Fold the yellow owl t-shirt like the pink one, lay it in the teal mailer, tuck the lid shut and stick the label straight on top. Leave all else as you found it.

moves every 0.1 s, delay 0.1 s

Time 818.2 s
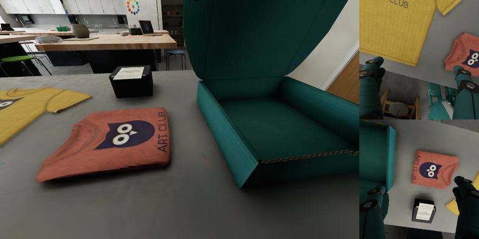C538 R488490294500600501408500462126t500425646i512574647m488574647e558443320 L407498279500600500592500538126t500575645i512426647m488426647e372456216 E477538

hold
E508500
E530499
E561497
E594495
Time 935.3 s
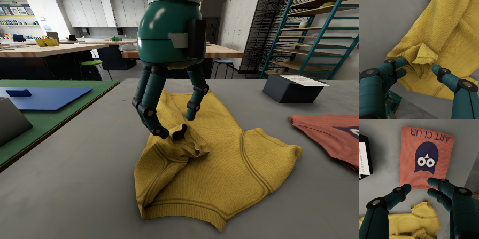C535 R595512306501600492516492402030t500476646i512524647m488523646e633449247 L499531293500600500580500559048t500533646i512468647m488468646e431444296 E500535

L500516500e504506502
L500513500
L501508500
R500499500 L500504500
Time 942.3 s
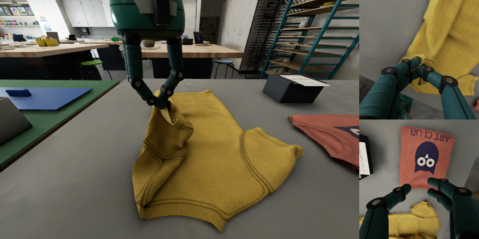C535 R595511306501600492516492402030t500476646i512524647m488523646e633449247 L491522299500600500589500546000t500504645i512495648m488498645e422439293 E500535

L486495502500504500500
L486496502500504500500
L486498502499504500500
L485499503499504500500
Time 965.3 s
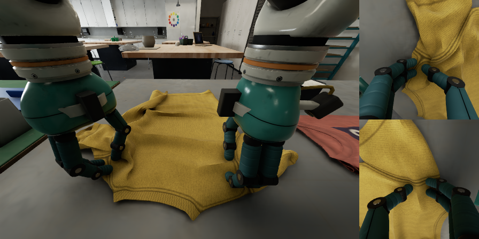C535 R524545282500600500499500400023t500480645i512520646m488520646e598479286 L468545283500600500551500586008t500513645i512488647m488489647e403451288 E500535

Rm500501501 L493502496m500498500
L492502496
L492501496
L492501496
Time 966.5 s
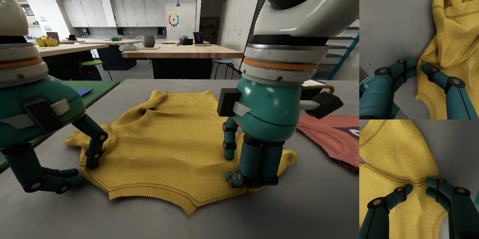C535 R524545282500600500499500400023t500479645i512520646m488520646e599479285 L459545279500600500551500586010t500514646i512488646m488487647e395450282 E500535

L492501496t500499500
L492501496e496497496
L494501497
L496501498
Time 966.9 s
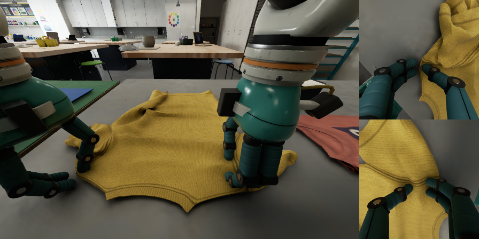C535 R524545282500600500499500400023t500479645i512520646m488520646e599479286 L457545278500600500551500586009t500514646i512488646m488488647e392449280 E500535

L497501499t500498500
hold
hold
hold
L498496500500501500500t500507499i500492500m500492499
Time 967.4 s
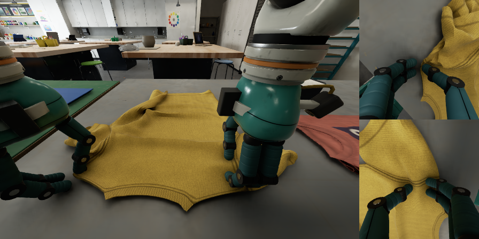C535 R524545282500600500499500400023t500479645i512520646m488520646e598479286 L456545277500600500551500586009t500514646i512488646m488488647e391449280 E500535

L498489500500503500500t500517499i500484501m500484500
L498481501500506500500t500519499
L498477503500508501500t500512499i500490500m500490500
L498480504500511501500t500503500
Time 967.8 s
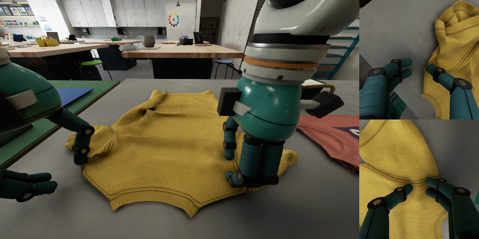C535 R524545282500600500499500400024t500479645i512520646m488520646e599479286 L455539277500600500556499583038t500530645i512474647m488474647e389444277 E500535

L497486504499514500500
L495489505499515500500t500498501
L494489507500515500500e497490492
L494490509500515500500t500499500
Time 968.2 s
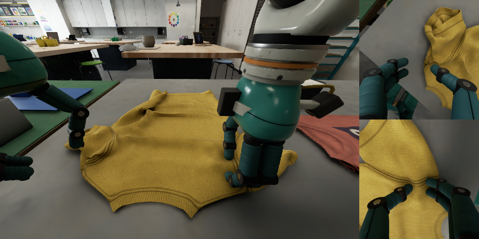C535 R524545282500600500499500400024t500479645i512520646m488520646e599479286 L454533279500600500570500571041t500530645i512472646m488472647e388441274 E500535

L493491510500515500500
L492492510500514500500
L492493510500515500500
L493494511500515500500
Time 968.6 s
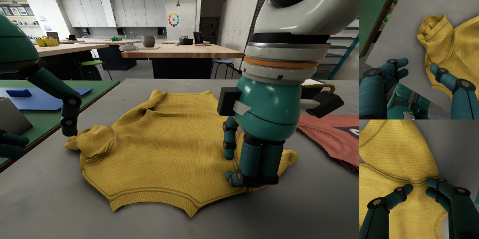C535 R524544282500600500499500400023t500479645i512520646m488520646e599479286 L451529283500600500584500554040t500529645i512472646m488472647e385438270 E500535

L493496511500515500500
L493497510500515500500
L493498510500514500500
L494499509500515500500
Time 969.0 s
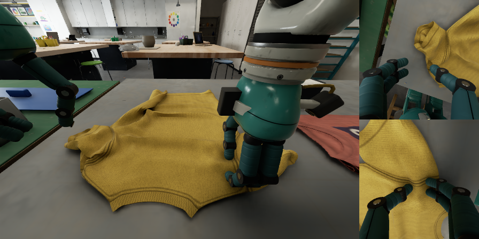C535 R524545282500600500499500400023t500479645i512520646m488520646e599479286 L447527287500600500594500533040t500529645i512472646m488472647e383437267 E500535

L495500509500515500500e502498500
L496500509500515500500
L496500509500515500500
L495500509500515500500
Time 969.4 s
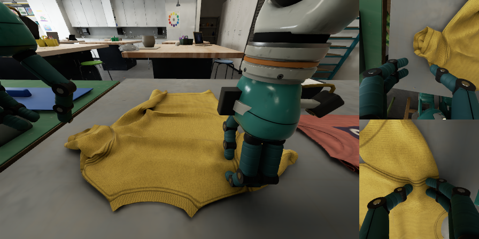C535 R524544282500600500499500400023t500479645i512520646m488520646e599479286 L445526291500600500599500511040t500529645i512472646m488472647e382436267 E500535

L495501509500514500500
L496501509500514501500
L496500508500515501500
L497500509500515500500
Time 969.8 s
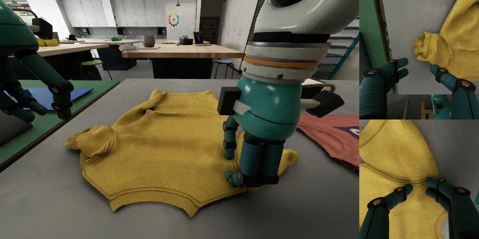C535 R524544282500600500499500400023t500479645i512520646m488520646e599479286 L443526295500600500599500486040t500529645i512472646m488472647e382437267 E500535

L497500508500514499500
L498500507500512500500
L498500505500509500500
hold
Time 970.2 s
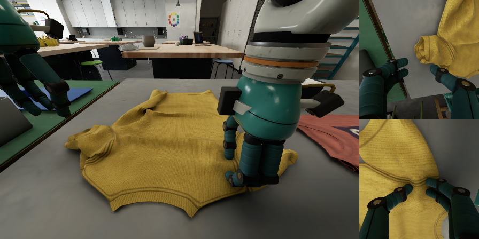C535 R524544282500600500499500400024t500479645i512520646m488520646e599479286 L442526298500600500595500468040t500529645i512472646m488472647e382438267 E500535

L499500501
hold
hold
L502503502500501501500t500497500i500503500m500503500
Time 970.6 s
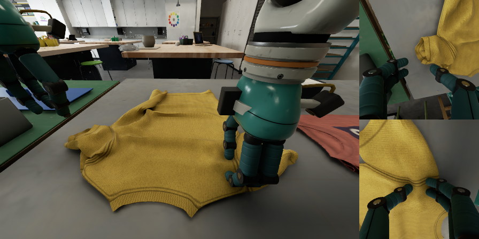C535 R524544282500600500499500400023t500479645i512520646m488520646e599479286 L441526299500600500594500465040t500529645i512472646m488472647e382438266 E500535

L505505503501503502500t500495499m500504499
L507508503502504503500t500497500m500503500
L508511504502505504500t500494499i500504499m500505499e514499515
L508513504502506505500t500501500i500500501m500499500e516501517
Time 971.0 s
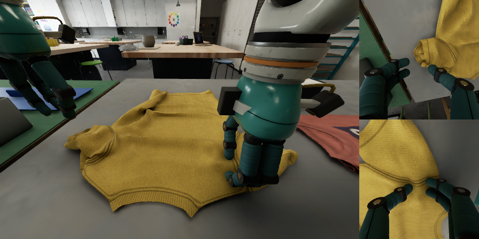C535 R524544282500600500499500400024t500479645i512520646m488520646e599479286 L443529300497600502592504461034t500525645i512474646m488475646e384439270 E500535

L508512504502507505500i500500501m500499500
L507514503502507504500
L505514503503506504500
L503514501502504504500
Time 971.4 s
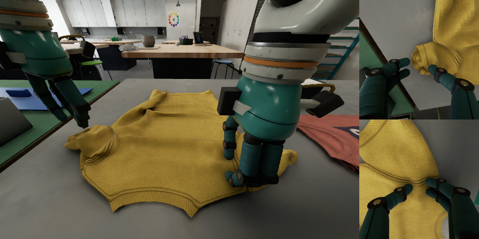C535 R524544282500600500499500400024t500479645i512520646m488520646e599479286 L446535302490599505587511452034t500526645i512475647m488475646e390440276 E500535

L503514500501502503500i500500499
L502515500501501502500
L501515500
L500512500501500501500
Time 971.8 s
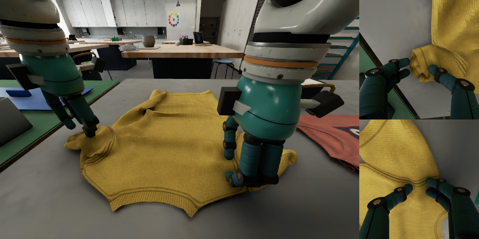C535 R524544282500600500499500400024t500479645i512520646m488520646e599479286 L447541302486599508585516449034t500526645i512475646m488475646e394444281 E500535

L500509500
hold
Lt500500501
Lt500499500i500501500m500501500
Lt500496499i500504499m500504499
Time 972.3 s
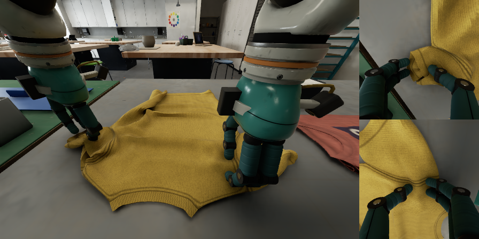C535 R524544282500600500499500400024t500479645i512520646m488520646e599479286 L447544302486599508585517450033t500525645i512475646m488475646e395446282 E500535

Lt500495499i500505499m500505499
L498501500
R502503500 L497501499t500499500i500502500m500502500
R503503500 L495501498t500500501
R504503500 L493500498t500501501i500500501m500500501
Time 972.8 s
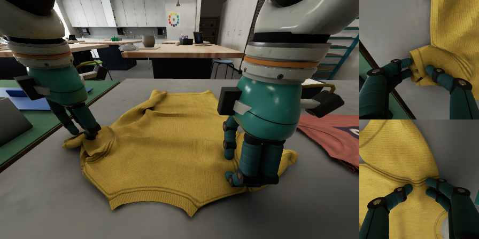C535 R524544282500600500499500400024t500479645i512520646m488520646e599479286 L447544302486599508585517450024t500521644i512479645m488479645e395446282 E500535

R504503500 L492500499t500502501m500499501
R504503500 L493501499
R504503500 L493501498
R505503500 L493501498
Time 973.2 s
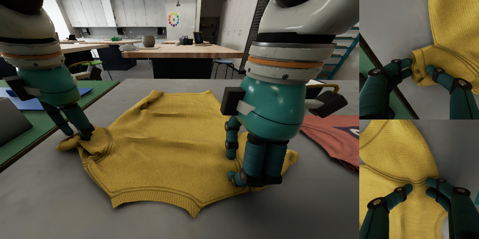C535 R525544282499600500499500400024t500479645i512520646m488520646e600479285 L444544301486599509585517450026t500522645i512479646m488479646e392446279 E500535

R505503500 L492501498e496497496
R504503500 L492501498
R504503500 L492501499t500504501i500496500m500496500
R504503500 L492501499t500505501
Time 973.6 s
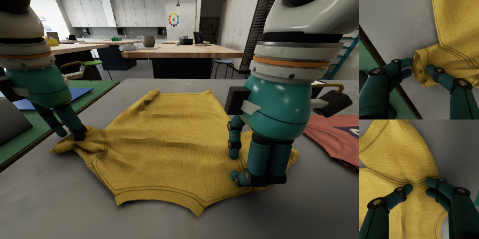C535 R526544282499600501499500400024t500479645i512520646m488520646e601478284 L441544300486599508585517450027t500523645i512479646m488479646e390445278 E500535

R505503500 L493501498
R505503500 L492502498t500503501
R505503500 L492502498
R504503500 L492502498
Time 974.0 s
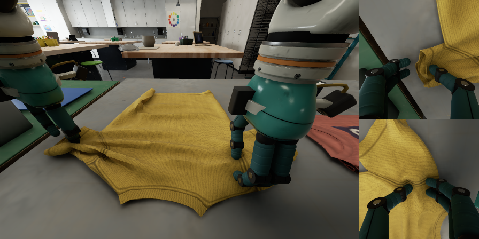C535 R527544282499600501499501400024t500479645i512520646m488520646e603478284 L438544299486599509585516450037t500529646i512475646m488475646e387444275 E500535

R503503500 L493503499498500498500t500498500
R503503500 L494504500497500495500
L496504500496500494500t500496500
L497504500496500494500
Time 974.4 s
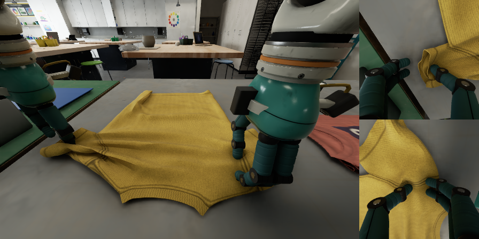C535 R528544282499600501499501400024t500479645i512520646m488520646e603478283 L436544299491599506586511449038t500530646i512475646m488475646e384444272 E500535

R503503500 L497504501497500495500t500495499
L497503501498500497500
Lt500495499
Lt500495499
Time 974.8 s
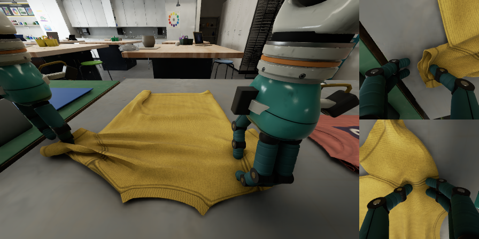C535 R528544282499600501499501400024t500479645i512520646m488520646e603478283 L435545299499600502586502449036t500528646i512475646m488475646e382445269 E500535

Lt500495499
hold
Lt500495499
Lt500495499
Lt500495499
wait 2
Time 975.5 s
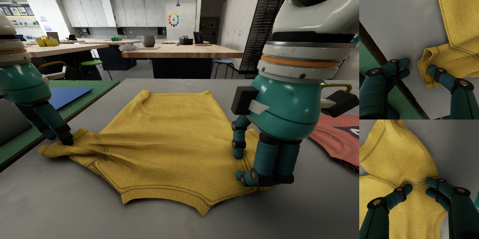C535 R528544282499600501499501400024t500479645i512520646m488520646e603478283 L435545299499600501586502449034t500526645i512475646m488475646e381445269 E500535

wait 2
L501501500499500500500t500497500i500501500m500501500
L501501499t500499500i500505500m500504500
L502501499t500501500
L502501499i500505500m500504500
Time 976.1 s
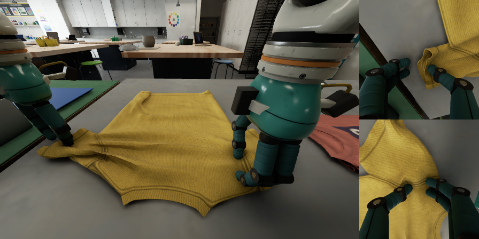C535 R528544282499600501499501400024t500479645i512520646m488520646e603478283 L436545299499600500586501449031t500525645i512477646m488477646e382445269 E500535

L502501499i500505500m500504500
L502501499i500505500m500504500
L502501499i500505500m500504500
L503501499i500505500m500504500
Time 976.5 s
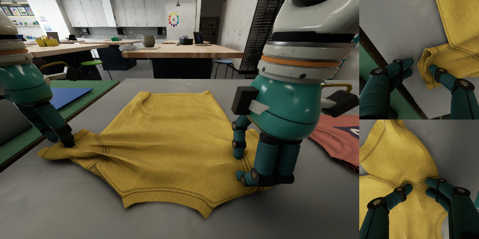C535 R528544282499600501499501400024t500479645i512520646m488520646e603478283 L437545298499600500586501449028t500527645i512482646m488480646e382445270 E500535

L503501499i500505500m500504500
L502501499500500500500i500505500m500504500
L502501499i500505500m500504500
L503501498i500505500m500504500
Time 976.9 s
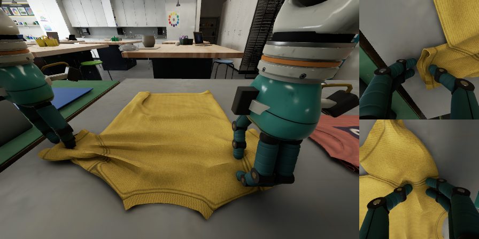C535 R528544282499600501499501400024t500479645i512520646m488520646e603478283 L438545298499600500586501449023t500527645i512488647m488485646e382445270 E500535

Li500505500m500504500
L502501499499500499500t500501500i500505500m500504500
Li500505500m500505500
L501501500i500505500m500505500
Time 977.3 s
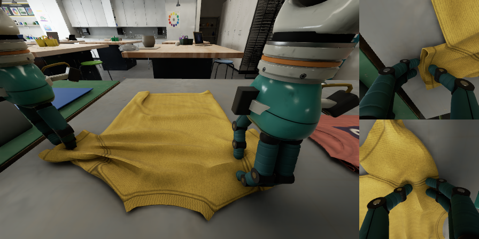C535 R528544282499600501499501400024t500479645i512520646m488520646e603478283 L438545297500600500586500449018t500526645i512494647m488489646e382446270 E500535

Li500505500m500505500
Lm500505500
Lm500505500
Lm500505500
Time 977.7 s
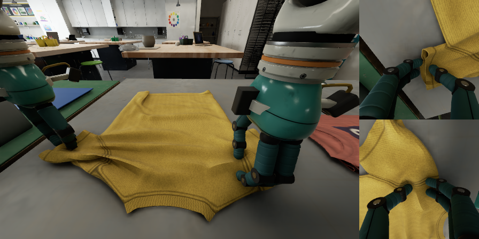C535 R528544282499600501499501400024t500479645i512520646m488520646e603478283 L439545297501600500586499449013t500527645i512499647m488495647e382446270 E500535

Lt500494499i500505498m500504498
L500499500t500483495i500513493m500511494
L500498500t500473489i500520488m500517489
Lt500475489i500517489m500517490
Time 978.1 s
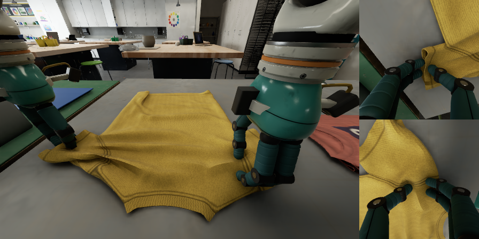C535 R528544282499600501499501400024t500479645i512520646m488520646e603478283 L439545297501600499586499449002t500522644i512504645m488501645e382446270 E500535

hold
Li500513492
hold
Lm500513493
hold
hold
Lt500481491
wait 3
R501496500i500501500 L501493500
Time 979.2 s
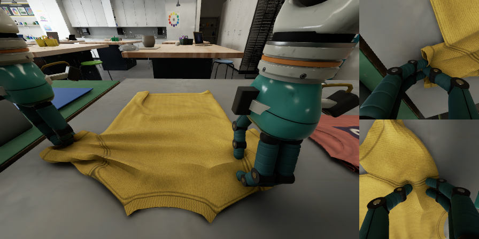C535 R528544282500600501499501400024t500479645i512520646m488520646e603478283 L439544297500600500586499449000t500515642i512507643m488507642e382445270 E500535

R501487500t500495501i500505501m500505501 L502486500500499501500e501490498
R499478502500502500500t500491500i500510501m500509500 L503479500500497501500m500513492e500487496
R498475505500505500500t500491500i500510501m500510500 L504477499500496500500e500489495
R496477511500509500500i500507500 L505481499500496500500e501490497
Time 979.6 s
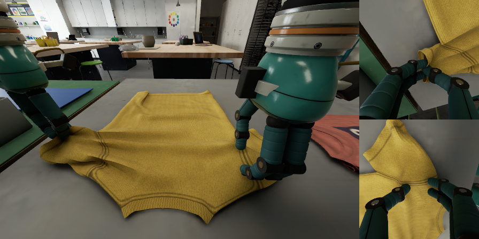C535 R528538282500600500497500400036t500473646i512526647m488526647e603475284 L440537297500600500588500452000t500514642i512507643m488508642e382442269 E500535

R492481518500512501500t500497500 L506485499501496501500e503493500
R489485524500513501500 L506489499500496502500e503494502
R488487528500512501500 L506491500500497501500
R488489529501511501500 L505493500500497501500
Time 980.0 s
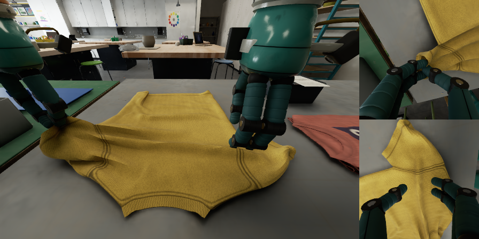C535 R525530291499600501479500402045t500468646i512531647m488531647e601470286 L442531296498600501590502457000t500514642i512507643m488508642e383439268 E500535

R487491529501511501500 L505494499500497501500
R486492530501510501500 L506494500501497501500
R485493530500510501500 L506495500501497501500
R485494530500510501500 L506496499500497500500
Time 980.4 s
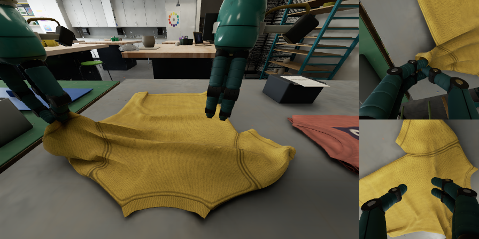C535 R519526304497600501464500407045t500468646i512531647m488531647e595468289 L444529296497600501592503461000t500514642i512507643m488509642e385437270 E500535

R485495530501510501500 L506496499500497500500
R484496529501511501500 L507495500500497501500
R483497528501512501500 L508495500500497501500
R482498526501513501500 L508495499501496501500
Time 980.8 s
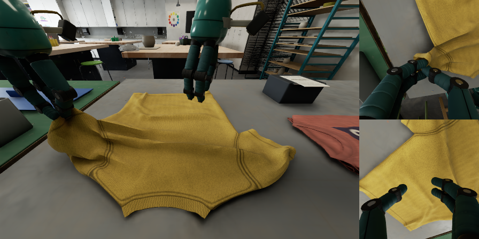C535 R512524317496600502449499414045t500468646i512531647m488531647e587468292 L447527296496600501594504465000t500513642i512507643m488509642e387436271 E500535

R482499523502513500500 L508494499501495501500
R480500520502513500500 L509494499500495502500
R478500518502514501500 L510494500500495502500
R476501516501514501500 L510495500500495502500
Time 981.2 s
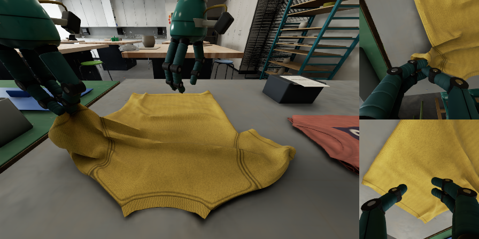C535 R503523326496600504433500426045t500468646i512531647m488531647e577468295 L451524296493600502596507472000t500513642i512507643m488509642e390435274 E500535

R474501515501513501500 L510495499500495501500
R472501513502513501500e469496504 L510495499501495501500
R471501512502513501500 L510495500501495502500
R469501511501513501500 L511496500500495502500e513495508
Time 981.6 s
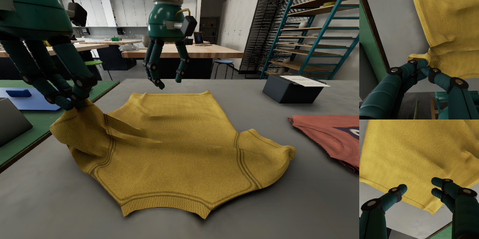C535 R492523333496600506419501441045t500468646i512531647m488531647e564467297 L455522295491600502597509480000t500513642i512507643m488509642e394433277 E500535

R467501510501514501500 L512496500500495501500e514493507
R467502509502513500500 L512496500500495501500
R468503507502512500500 L511496499500496502500
R467502506502512501500 L511496500501496502500
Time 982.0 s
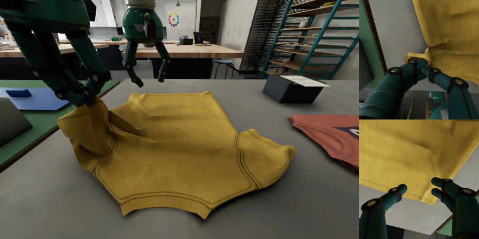C535 R476524337497600509408501460045t500468646i512531647m488531647e543467296 L461520295488599501598512488000t500513642i512507643m488509642e402431281 E500535

R467503504501512501500 L511497500501495501500
R473503503501510501500 L509498500500496501500
R481502502501507501500 L507499500500498501500
R491501501 L504500500500499500500
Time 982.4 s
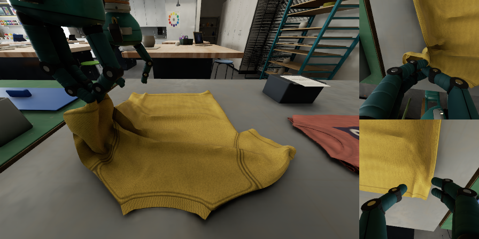C535 R465525339497600510404500474045t500468646i512531647m488531647e530467292 L465519295486599501599514493000t500513642i512507643m488509642e406430283 E500535

R497500500501501500500
hold
hold
hold
